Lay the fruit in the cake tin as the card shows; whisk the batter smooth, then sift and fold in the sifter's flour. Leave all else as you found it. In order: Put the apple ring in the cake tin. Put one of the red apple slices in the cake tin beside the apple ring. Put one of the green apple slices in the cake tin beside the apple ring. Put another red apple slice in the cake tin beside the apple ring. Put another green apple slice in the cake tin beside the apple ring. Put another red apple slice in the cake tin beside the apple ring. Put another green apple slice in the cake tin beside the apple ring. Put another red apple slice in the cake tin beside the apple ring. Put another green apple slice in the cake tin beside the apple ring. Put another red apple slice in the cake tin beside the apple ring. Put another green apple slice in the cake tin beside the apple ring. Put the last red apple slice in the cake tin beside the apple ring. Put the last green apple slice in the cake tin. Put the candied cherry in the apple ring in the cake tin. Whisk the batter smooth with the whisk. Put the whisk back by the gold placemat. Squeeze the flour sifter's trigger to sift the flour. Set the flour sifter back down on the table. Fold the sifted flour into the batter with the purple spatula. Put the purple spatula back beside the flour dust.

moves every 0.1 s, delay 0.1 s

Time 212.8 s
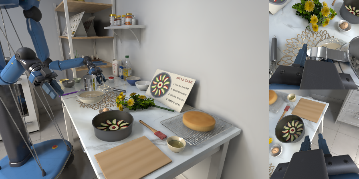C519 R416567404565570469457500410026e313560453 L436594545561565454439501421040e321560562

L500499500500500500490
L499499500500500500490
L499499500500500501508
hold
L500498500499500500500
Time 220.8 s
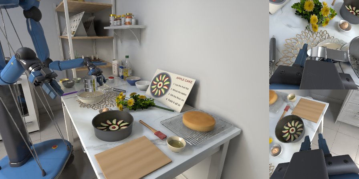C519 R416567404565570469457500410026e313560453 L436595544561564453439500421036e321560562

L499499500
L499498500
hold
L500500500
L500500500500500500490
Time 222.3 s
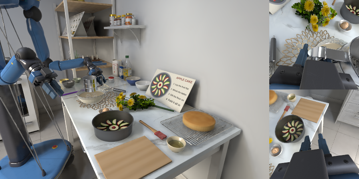C519 R416567404565570469457500410026e313560453 L436595544561565454439501421036e321560562

L499500500499500500490
L500500500499500500490
L500499500500500500490
L500499500500500501509
L499498500
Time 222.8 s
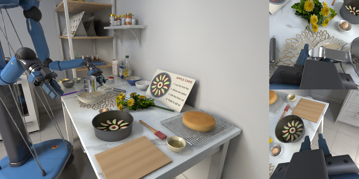C519 R416567404565570469457500410026e313560453 L436595544561564454439501421040e321560562

hold
hold
L500500500500500500497
hold
hold
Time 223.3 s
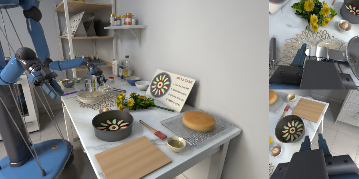C519 R416567404565570469457500410026e313560453 L436595544561565454439500421045e321560562

hold
hold
hold
hold
hold
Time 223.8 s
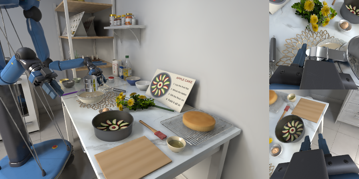C519 R416567404565570469457500410026e313560453 L436595544561565454439500421044e321560562

L499499500
hold
hold
hold
hold
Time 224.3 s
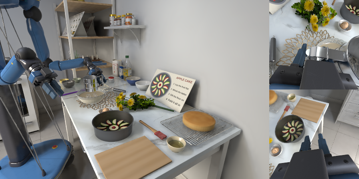C519 R416567404565570469457500410026e313560453 L436595544561565454439501421044e321560562

hold
hold
L499499500499500500490
hold
hold
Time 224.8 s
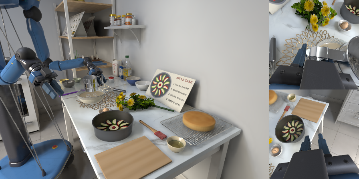C519 R416567404565570469457500410026e313560453 L436595544561564454439500421044e321560562

hold
L500500501500500500490
L500500501500500500490
L500499500500500500507
L499498500
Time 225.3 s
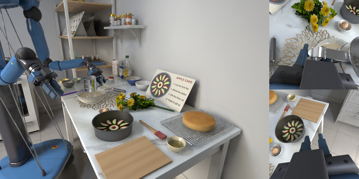C519 R416567404565570469457500410026e313560453 L436595544561564454439501421035e321560562

hold
L500500500499500501500
L500500500499500501490
L500500500500500500490
L500499500500500500490
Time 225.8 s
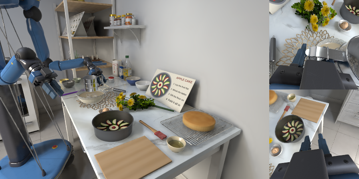C519 R416567404565570469457500410026e313560453 L436595544561564453439500421045e321560562

hold
L499499500499500500490
L499499500499500500490
L500500500500500501490
hold
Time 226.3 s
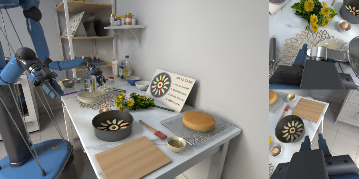C519 R416567404565570469457500410026e313560453 L436595544561564453439500421040e321560562

hold
L499499500499500500490
L499499500499500500506
L499498500500500500500
hold
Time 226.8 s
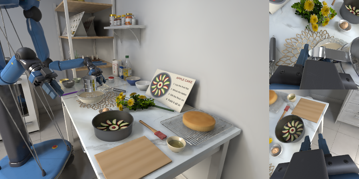C519 R416567404565570469457500410026e313560453 L436595544561564453439500421033e321560562

hold
L500500500
L500500500499500500490
L500500500499500500490
L499500500500500500490
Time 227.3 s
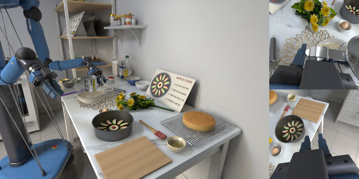C519 R416567404565570469457500410026e313560453 L436595544561564453439500421045e321560562

hold
L500499500500500501490
L500499500499500501490
L500499500499500500490
L500499500500500500490
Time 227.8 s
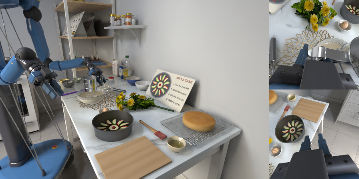C519 R416567404565570469457500410026e313560453 L436595544561564453439500421036e321560562

L499499500500500500506
L499498500
hold
L500499500
L500500500
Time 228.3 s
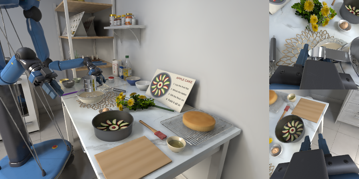C519 R416567404565570469457500410026e313560453 L436595544561564453439500421045e321560562

L500500500500500500490
L500500500500500500490
L499499500499500501490
L499499500499500501490
L500499500500500500490
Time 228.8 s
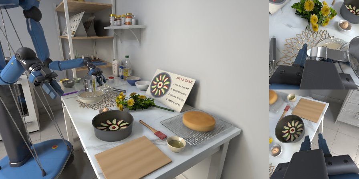C519 R416567404565570469457500410026e313560453 L436595544561564453439500421040e321560562

L500500500500500500490
L500499500500500500490
L500499500
L499499500499500500490
L499499500499500501490
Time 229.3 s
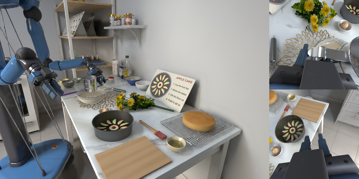C519 R416567404565570469457500410026e313560453 L436595544561564454439501421036e321560562

L500499500500500501509
L500498500500500500500
hold
L499500500
L500501500499500500490
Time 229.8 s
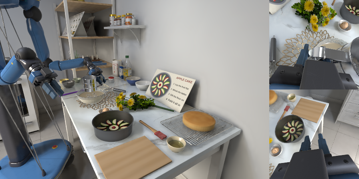C519 R416567404565570469457500410026e313560453 L436595544561564454439500421035e321560562

L500500500499500500490
L500499500500500500490
L499499500500500501490
hold
L500499500500500500490
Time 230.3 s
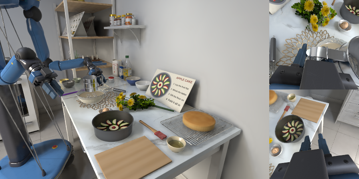C519 R416567404565570469457500410026e313560453 L436595544561564453439500421040e321560562

L500499500500500500490
L500499500500500500490
L500499500499500500490
L499500500499500500490
L499500500500500500509
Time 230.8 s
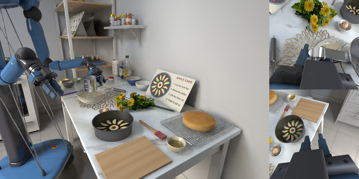C519 R416567404565570469457500410026e313560453 L436595544561564453439500421033e321560562

L500499500
L500498500
hold
L499500500499500501494
L499500500499500501490
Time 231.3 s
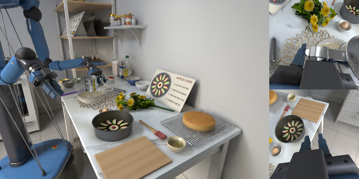C519 R416567404565570469457500410026e313560453 L436595544561564454439501421045e321560562

L500499500500500500490
L500499500500500500490
L500500500500500500490
L500500500499500500490
L499499500499500500490
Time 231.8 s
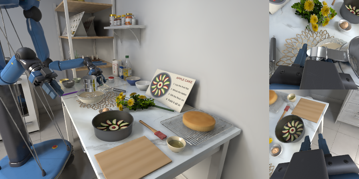C519 R416567404565570469457500410026e313560453 L436595544561564454439501421040e321560562

hold
hold
L500499500500500501490
L500499500500500501490
L500499499500500500508
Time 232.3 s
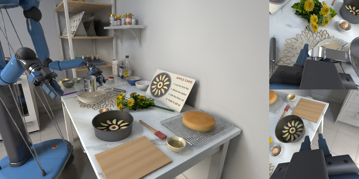C519 R416567404565570469457500410026e313560453 L436595544561564453439500421034e321560562

hold
L499498500
L499499500
hold
L500500500499500500495
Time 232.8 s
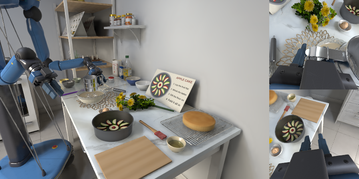C519 R416567404565570469457500410026e313560453 L436595544561564454439501421045e321560562

hold
hold
hold
hold
hold
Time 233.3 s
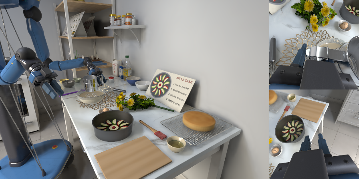C519 R416567404565570469457500410026e313560453 L436595544561564453439500421044e321560562

hold
L500500500500500501500
hold
hold
L499499500
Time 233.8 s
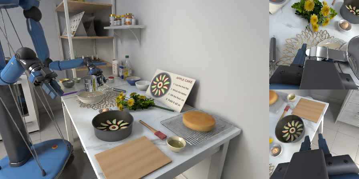C519 R416567404565570469457500410026e313560453 L436595544561565454439500421044e321560562

hold
hold
hold
L500499500500500500490
hold
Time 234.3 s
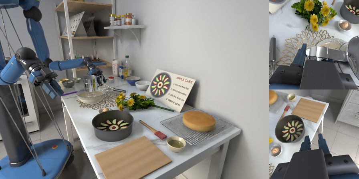C519 R416567404565570469457500410026e313560453 L436595544561565454439500421044e321560562

hold
L499499500499500500490
L499499500499500500490
L500500500500500500490
L500500500500500500507
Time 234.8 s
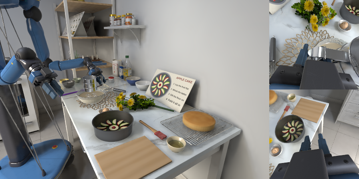C519 R416567404565570469457500410026e313560453 L436595544561564453439500421035e321560562

L500498500
hold
L499499500499500501494
L499500500500500501490
L500500500500500500490
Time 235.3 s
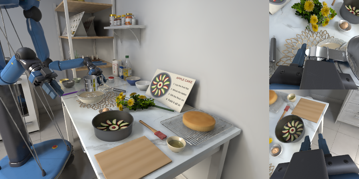C519 R416567404565570469457500410026e313560453 L436595544561564453439500421045e321560562

L500500500499500500490
hold
L500499500500500500490
L500499500500500500490
L499499500500500500490
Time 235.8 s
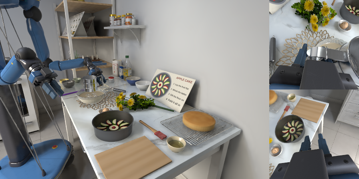C519 R416567404565570469457500410026e313560453 L436595544561564453439500421040e321560562

L499499500500500500490
L500499500500500501506
L500499500
L500498500499500500500
L499499500
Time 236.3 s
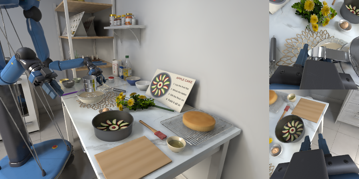C519 R416567404565570469457500410026e313560453 L436595544561565454439500421035e321560562

L499500500
hold
hold
L500500500500500500490
L500500500500500500490
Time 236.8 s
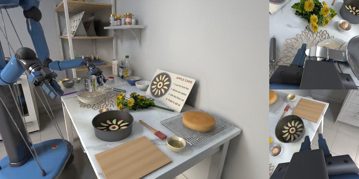C519 R416567404565570469457500410026e313560453 L436595544561564453439500421045e321560562

L500499500500500501490
hold
L500499500499500500490
L499499499499500500490
L499499500500500500490
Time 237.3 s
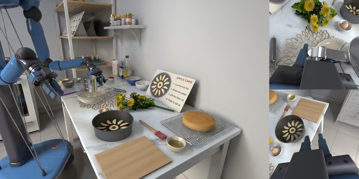C519 R416567404565570469457500410026e313560453 L436595544561564453439500421036e321560562

L500499500500500500490
L500499500500500500509
hold
hold
hold
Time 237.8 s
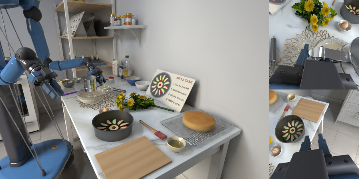C519 R416567404565570469457500410026e313560453 L436595544561564454439501421035e321560562

L499500500499500501490
L499500500499500501490
L500499500500500500490
L500499500
L500499500499500500490
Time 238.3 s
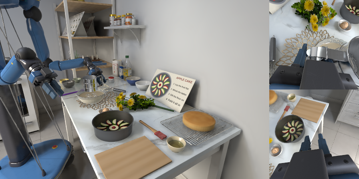C519 R416567404565570469457500410026e313560453 L436595544561565454439500421040e321560562

L499500500499500500490
L499500500500500500490
L500499500
L500498500500500501506
hold
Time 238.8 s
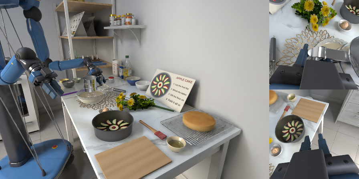C519 R416567404565570469457500410026e313560453 L436595544561564454439501421036e321560562

L500499500499500500500
hold
L499500500
hold
L500500500500500500495
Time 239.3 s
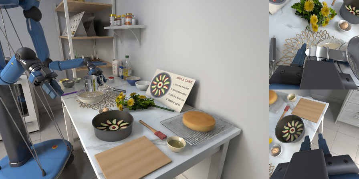C519 R416567404565570469457500410026e313560453 L436595544561564453439500421045e321560562

L500499500
hold
hold
hold
hold
